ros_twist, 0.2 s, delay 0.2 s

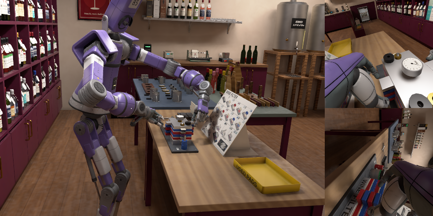R 348 -48 100, 75 33 -57, -41 91 0, 34, tips 15 11 124, 15 77 125, 6 44 74, -10 41 66. L 511 24 112, -34 -16 -93, -41 91 0, 32, tips 15 -14 124, 15 -78 125, 6 -44 75, -10 -40 66. Base. Camera 758 -1631 618, -24 94 -25, 96 26 4

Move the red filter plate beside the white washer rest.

right_twist: {linear: {x: 0.028, y: 0.012, z: -0.027}, angular: {x: 0.00, y: 0.00, z: 0.00}}
right_gripper: {position: 0.027}
right_thumb: {thumb_x: -0.003, thumb_y: 0.004, thumb_z: 0.000}
right_index: {index_x: 0.000, index_y: -0.018, index_z: 0.000}
right_middle: {middle_x: -0.006, middle_y: 0.000, middle_z: -0.001}
right_ring: {ring_x: 0.000, ring_y: 0.000, ring_z: 0.000}
left_twist: {linear: {x: -0.017, y: -0.005, z: -0.040}, angular: {x: 0.00, y: 0.00, z: 0.00}}
left_gripper: {position: 0.027}
left_thumb: {thumb_x: 0.000, thumb_y: 0.000, thumb_z: 0.000}
left_index: {index_x: 0.000, index_y: 0.003, index_z: 0.000}
left_middle: {middle_x: 0.000, middle_y: 0.000, middle_z: -0.005}
left_ring: {ring_x: 0.000, ring_y: 0.000, ring_z: 0.000}
cmd_vel: {linear: {x: 0.000, y: 0.000}, angular: {z: 0.00}}
